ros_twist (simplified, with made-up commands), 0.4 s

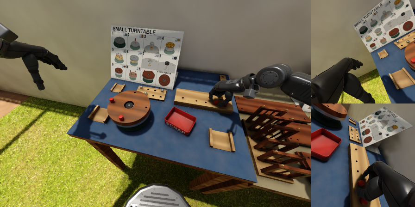R 550 -240 49, 0 0 -100, 67 75 0, 19, tips 15 23 124, 15 70 125, 7 43 70, -10 41 63, -22 40 56. L 463 418 222, 0 0 -100, -100 0 0, 96, tips 15 12 123, 21 -106 124, 4 -106 125, -13 -107 122, -28 -104 102. Base. Head 6 40. Camera 155 9 466, 65 8 -76, 10 -100 -2

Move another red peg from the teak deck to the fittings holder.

right_twist: {linear: {x: -0.003, y: 0.008, z: 0.042}, angular: {x: 0.00, y: 0.00, z: 0.00}}
right_gripper: {position: 0.019}
right_thumb: {thumb_x: 0.000, thumb_y: 0.000, thumb_z: 0.000}
right_index: {index_x: 0.000, index_y: 0.000, index_z: 0.000}
right_middle: {middle_x: 0.001, middle_y: 0.000, middle_z: 0.005}
right_ring: {ring_x: 0.000, ring_y: -0.001, ring_z: 0.002}
right_little: {little_x: 0.000, little_y: 0.000, little_z: 0.005}
left_twist: {linear: {x: 0.000, y: 0.000, z: 0.000}, angular: {x: 0.00, y: 0.00, z: 0.00}}
left_gripper: {position: 0.096}
left_thumb: {thumb_x: 0.000, thumb_y: 0.000, thumb_z: 0.000}
left_index: {index_x: 0.000, index_y: 0.000, index_z: 0.000}
left_middle: {middle_x: 0.000, middle_y: 0.000, middle_z: 0.000}
left_ring: {ring_x: 0.000, ring_y: 0.000, ring_z: 0.000}
left_little: {little_x: 0.000, little_y: 0.000, little_z: 0.000}
cmd_vel: {linear: {x: 0.000, y: 0.000}, angular: {z: 0.000}}
head: {pan: 0.00, tilt: 0.00}
